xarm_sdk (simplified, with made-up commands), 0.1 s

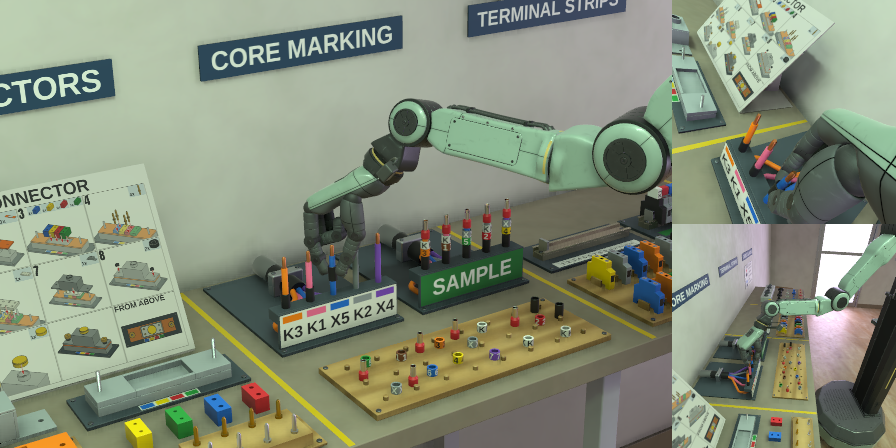R 745 232 104, -7 12 -99, 90 45 0, 0, tips 20 43 148, 21 70 150, 8 54 76, -13 52 68. Base. Camera -478 1261 804, 71 -60 -37, -65 -76 -3
arm.set_servo_cartesian([745.4, 232.4, 104.3, -179.8, -8.1, 116.4])
arm.set_gripper_position(1)
arm.move_thumb(19.7, 42.8, 148.2)
arm.move_index(21.4, 70.3, 149.8)
arm.move_middle(8.1, 53.7, 75.7)
arm.move_ring(-13.4, 51.9, 67.7)
base.move(0.0, 0.0, 0.0)

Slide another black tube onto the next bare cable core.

arm.set_servo_cartesian([745.5, 232.4, 85.2, -180.0, -8.0, 116.4])
arm.set_gripper_position(0)
arm.move_thumb(21.3, 52.7, 145.2)
arm.move_index(22.4, 61.2, 147.0)
arm.move_middle(8.1, 53.7, 75.6)
arm.move_ring(-13.3, 52.0, 67.7)
